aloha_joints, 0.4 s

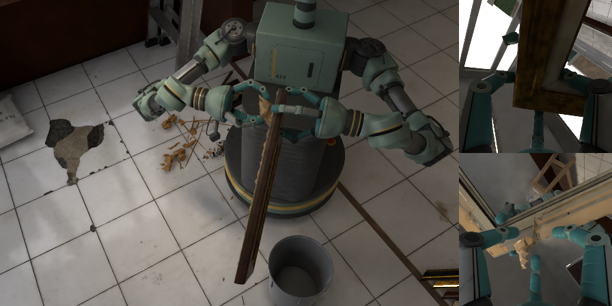R joints 69 38 -32 110 -75 63 38, 453 -37 959, 1 100 -1, -98 1 -19, 59, tips 0 -38 140, 33 19 139, -32 19 139. L joints 86 34 -47 93 -62 58 107, 499 3 1030, 0 -100 1, 42 -1 -91, 76, tips 0 51 146, 35 -22 146, -43 -16 146. Torso joints 24. Camera 1131 64 1713, -57 -16 -81, -26 97 -1
[1.507, 0.590, -0.825, 1.629, -1.084, 1.008, 1.870, 0.53, 0.000, 0.051, 0.146, 0.035, -0.022, 0.146, -0.043, -0.016, 0.146, 1.198, 0.655, -0.557, 1.915, -1.314, 1.095, 0.668, 0.42, 0.000, -0.038, 0.140, 0.033, 0.019, 0.139, -0.032, 0.019, 0.139, 0.024]

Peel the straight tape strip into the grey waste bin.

[1.507, 0.589, -0.823, 1.629, -1.086, 1.009, 1.857, 0.43, 0.000, 0.012, 0.135, -0.006, 0.004, 0.123, 0.007, 0.004, 0.122, 1.211, 0.619, -0.589, 1.921, -1.351, 1.059, 0.699, 0.31, 0.000, -0.034, 0.135, 0.028, 0.016, 0.133, -0.028, 0.016, 0.132, 0.024]
